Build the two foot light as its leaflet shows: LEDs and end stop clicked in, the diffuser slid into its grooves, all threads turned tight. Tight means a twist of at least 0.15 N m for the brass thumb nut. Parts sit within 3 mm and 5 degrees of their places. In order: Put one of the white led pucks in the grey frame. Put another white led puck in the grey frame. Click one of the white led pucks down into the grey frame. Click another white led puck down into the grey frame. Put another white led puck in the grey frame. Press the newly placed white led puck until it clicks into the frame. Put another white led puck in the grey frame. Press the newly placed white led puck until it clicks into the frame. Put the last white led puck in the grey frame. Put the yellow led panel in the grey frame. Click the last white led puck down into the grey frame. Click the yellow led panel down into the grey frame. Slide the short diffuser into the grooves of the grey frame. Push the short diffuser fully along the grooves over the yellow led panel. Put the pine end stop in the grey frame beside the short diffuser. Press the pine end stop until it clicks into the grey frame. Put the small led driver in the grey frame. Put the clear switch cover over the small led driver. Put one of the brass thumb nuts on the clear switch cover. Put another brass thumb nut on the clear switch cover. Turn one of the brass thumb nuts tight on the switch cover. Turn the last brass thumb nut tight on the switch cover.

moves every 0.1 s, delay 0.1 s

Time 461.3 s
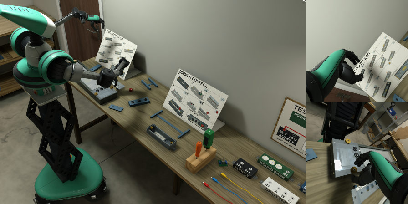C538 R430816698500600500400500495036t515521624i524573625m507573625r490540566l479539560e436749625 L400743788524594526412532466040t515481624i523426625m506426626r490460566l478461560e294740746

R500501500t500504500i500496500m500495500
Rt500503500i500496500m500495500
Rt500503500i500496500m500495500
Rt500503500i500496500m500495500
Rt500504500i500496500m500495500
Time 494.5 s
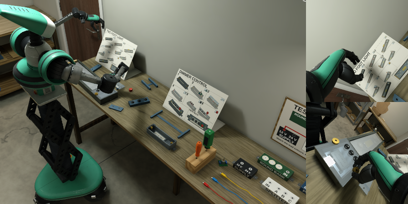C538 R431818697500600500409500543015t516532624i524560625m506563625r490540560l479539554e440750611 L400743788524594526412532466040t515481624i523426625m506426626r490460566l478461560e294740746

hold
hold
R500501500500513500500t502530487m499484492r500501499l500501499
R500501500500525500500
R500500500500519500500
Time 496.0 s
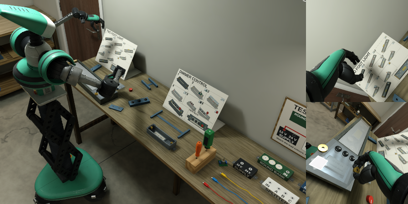C538 R430818696499600500434500575013t511533623i525558624m504564625r489543556l478542551e442750600 L400743788524594526412532466040t515481624i523426625m506426626r490460566l478461560e294740746

R500500500500510500500
Rt512530487m501481491
hold
R501500500500501500500
R501500500500502500500t513530486
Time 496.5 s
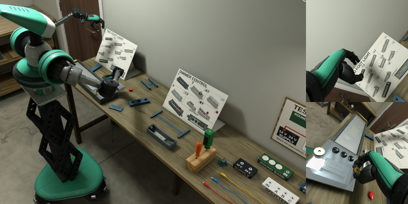C538 R430818696500600500443500582013t511532623i525557624m506565625r489543556l478542551e443749597 L400743788524594526412532466040t515481624i523426625m506426626r490460566l478461560e294740746

R501501500500505500500
R501501500500507500500
R501501500499506500500t514531486
Rt503526488m499480490
Rt494514494i497489496m499484494
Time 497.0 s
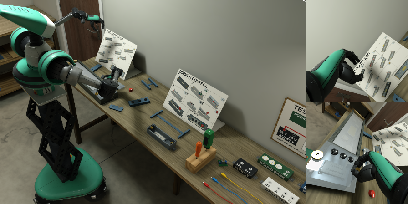C538 R429818697499600500449499586000t525548618i523554623m506562624r489543556l478542551e443749596 L400743788524594526412532466040t515481624i523426625m506426626r490460566l478461560e294740746

hold
Rt493514493i498487495m498486494
Rt494514493i499487495m499485494
Rt494514493
R502500497t494515493i497485494
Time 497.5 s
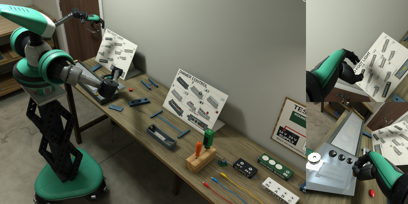C538 R430818697499600500450500587000t526550618i523555624m506555623r489543556l478542551e443749596 L400743789524594525412532466040t515481624i523426625m506426626r490460566l478461560e294740746

Ri496484493m499487493
Rt494516492i496483493
R502501497500500499500
Ri496482493
R501501498m499488493
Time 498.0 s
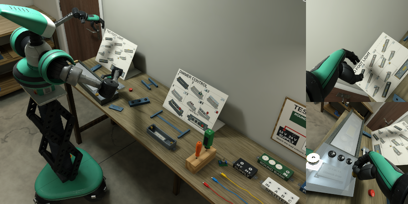C538 R430818697500600500450500587000t525551618i523557626m506553624r489543556l478542551e443748596 L400743789524594525412532466040t515481624i523426625m506426626r490460566l478461560e294740746

Ri498481492
Rt496516492
Rm502490495
hold
Rt496517491
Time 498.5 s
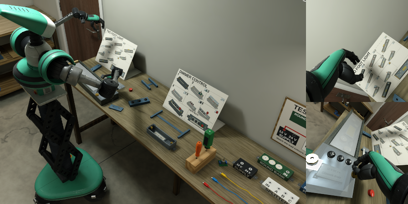C538 R430818697500600500450500587000t523550619i526556626m505549622r489543556l478542551e443748596 L400744789524594525412532466040t515481624i523426625m506426626r490460566l478461560e294740746

Rt496518490i493481492m500490494
Rm499491495
Rr500501500
Ri497479491
R502500497t498515492
R501492497t496500500i500492497m503503500r500499502l501499502
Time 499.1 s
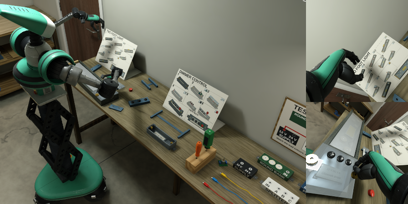C538 R430818697500600500450500587000t521551619i522557626m503547622r490543556l478542551e443748596 L400743789524594525412532466040t515481624i523426625m506426626r490460566l478461560e294740746

R501483498t494472506i502516500m502522504r500498506l501499503
R500475499t494455505i502530499m501535504r500499506l501498507
R499470499t496459503i501529499m502535502r500499504l500499504
R498462498i500517499r500500502
R496454497r500500502l500500502
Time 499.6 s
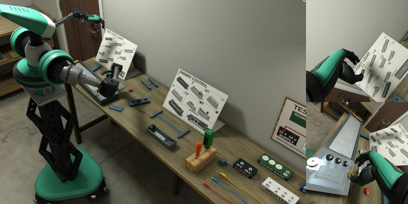C538 R430808696500600500450500587054t516512625i524583626m505581626r490541562l478540557e444745594 L401743788524594526412532466040t515481624i523426625m506426626r490460566l478461560e294740746

R493450494t500498500r500500502e507479492
R490452491r500500502e506480491
R490461491l501500501e504485492
R492473493r500499501e503489495
R496486497l500499501e501496498
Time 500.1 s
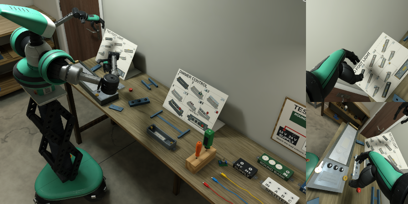C538 R427784693501600500450500587070t515504625i524589626m506589625r490541565l478540559e447736590 L400743788524594525412532466040t515481624i523426625m506426626r490460566l478461560e294740746

Rr500499501l500499501e500499500
hold
hold
hold
hold
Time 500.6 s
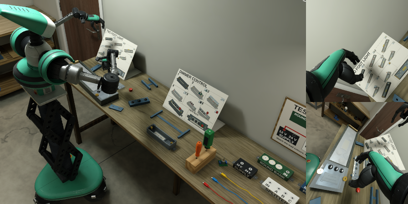C538 R426781692500600500450500587069t515504625i524589626m506589625r490540566l478539560e448734589 L401743788524594525412532466040t515481624i523426625m506426626r490460566l478461560e294740746

hold
hold
hold
hold
hold
